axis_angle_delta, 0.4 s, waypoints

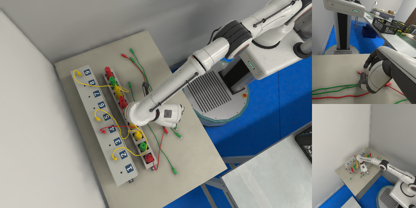R 619 94 23, -19 -28 -94, -85 53 2, 8, tips 24 46 154, 25 88 157, 9 62 105, -14 57 94, -30 55 85. Base. Camera 849 273 891, -20 -25 -95, -89 45 7

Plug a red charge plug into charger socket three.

position: 0.0 -0.1 -2.4; rotation: 0.55 -0.81 0.21 0.2; gripper: 0.8; thumb: 0.0 0.0 0.0; index: 0.0 0.0 0.0; middle: 0.0 0.0 0.0; ring: 0.0 0.0 0.0; little: 0.0 0.0 0.0
base: 0.0 0.0 0.0
